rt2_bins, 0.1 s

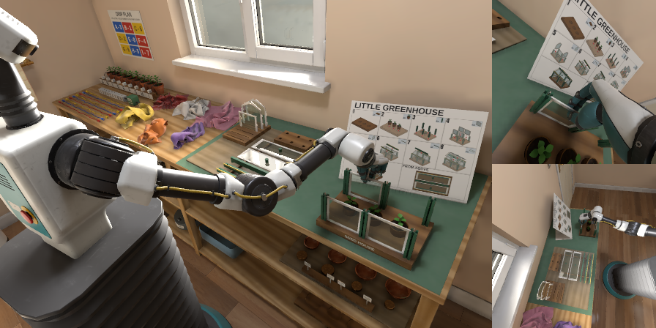R 610 -563 886, 9 -2 -100, 97 -22 9, 0, tips 15 39 124, 24 52 125, 6 53 125, -10 43 56, -22 42 51. Base. Camera -233 -698 1555, 66 48 -58, 50 -86 -13

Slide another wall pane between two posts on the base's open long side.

0 128 128 128 128 128 128 255 128 124 129 128 130 129 129 130 129 128 128 128 128 128 128 128 128 128
